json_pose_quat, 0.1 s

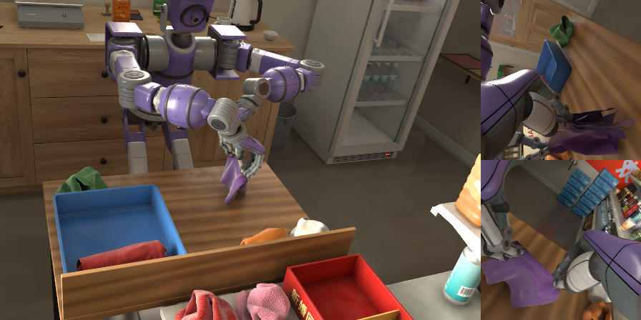R 600 69 145, 0 0 -100, 0 100 0, 0, tips 15 42 124, 20 54 126, 4 45 125, -13 47 122. L 500 64 143, 58 2 -82, -3 100 0, 0, tips 14 -39 124, 26 -47 125, 3 -50 127, -13 -47 121. Base. Camera 1686 -533 927, -75 40 -52, 38 91 16
{"right": {"position": [0.600, 0.069, 0.145], "rotation": [0.000, -0.001, -1.000, 0.001], "gripper": 0.000, "thumb": [0.015, 0.042, 0.124], "index": [0.020, 0.054, 0.126], "middle": [0.004, 0.045, 0.125], "ring": [-0.013, 0.047, 0.122]}, "left": {"position": [0.500, 0.064, 0.143], "rotation": [0.303, -0.016, 0.953, 0.003], "gripper": 0.000, "thumb": [0.014, -0.039, 0.124], "index": [0.026, -0.047, 0.125], "middle": [0.003, -0.050, 0.127], "ring": [-0.013, -0.047, 0.121]}, "base": [0.000, 0.000, 0.000]}

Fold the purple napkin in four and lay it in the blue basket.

{"right": {"position": [0.600, 0.053, 0.141], "thumb": [0.017, 0.061, 0.117], "index": [0.019, 0.039, 0.120], "middle": [0.005, 0.042, 0.123], "ring": [-0.013, 0.048, 0.122]}, "left": {"position": [0.500, 0.050, 0.140], "rotation": [0.240, -0.015, 0.971, 0.005], "thumb": [0.017, -0.060, 0.116], "index": [0.020, -0.036, 0.120], "middle": [0.004, -0.040, 0.122]}}
